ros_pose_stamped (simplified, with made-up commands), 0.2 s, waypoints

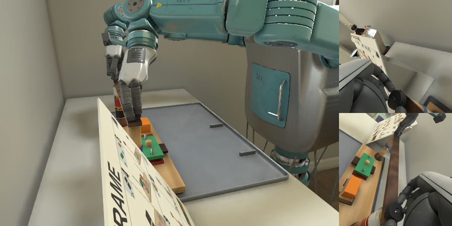R 653 -107 190, 0 1 -100, 36 93 1, 18, tips 17 24 106, 17 70 108, 6 44 74. L 650 233 193, 0 1 -100, -29 -96 -1, 18, tips 17 -24 107, 17 -70 108, 7 -43 74. Base. Camera 708 698 384, -26 -89 -37, -96 28 -1
right_pose: {position: {x: 0.6535, y: -0.1073, z: 0.1900}, orientation: {x: -0.181, y: -0.984, z: -0.005, w: 0.001}}
right_gripper: {position: 0.0182}
right_thumb: {thumb_x: 0.0169, thumb_y: 0.0236, thumb_z: 0.1062}
right_index: {index_x: 0.0173, index_y: 0.0696, index_z: 0.1077}
right_middle: {middle_x: 0.0064, middle_y: 0.0439, middle_z: 0.0738}
left_pose: {position: {x: 0.6497, y: 0.2333, z: 0.1933}, orientation: {x: -0.989, y: 0.145, z: -0.002, w: 0.004}}
left_gripper: {position: 0.0178}
left_thumb: {thumb_x: 0.0174, thumb_y: -0.0238, thumb_z: 0.1067}
left_index: {index_x: 0.0170, index_y: -0.0697, index_z: 0.1080}
left_middle: {middle_x: 0.0067, middle_y: -0.0435, middle_z: 0.0735}
base: {forward: 0.0000, left: 0.0000, turn_left: 0.000}

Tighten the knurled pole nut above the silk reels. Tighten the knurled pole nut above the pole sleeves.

right_pose: {position: {x: 0.6532, y: -0.1070, z: 0.1900}, orientation: {x: -0.168, y: -0.986, z: -0.002, w: 0.001}}
right_gripper: {position: 0.0179}
right_thumb: {thumb_x: 0.0168, thumb_y: 0.0237, thumb_z: 0.1061}
right_index: {index_x: 0.0173, index_y: 0.0695, index_z: 0.1081}
right_middle: {middle_x: 0.0064, middle_y: 0.0435, middle_z: 0.0734}
left_pose: {position: {x: 0.6492, y: 0.2334, z: 0.1925}, orientation: {x: -0.991, y: 0.133, z: -0.002, w: 0.005}}
left_gripper: {position: 0.0179}
left_thumb: {thumb_x: 0.0176, thumb_y: -0.0245, thumb_z: 0.1066}
left_index: {index_x: 0.0176, index_y: -0.0691, index_z: 0.1079}
left_middle: {middle_x: 0.0067, middle_y: -0.0433, middle_z: 0.0733}
base: {forward: 0.0000, left: 0.0002, turn_left: 0.000}
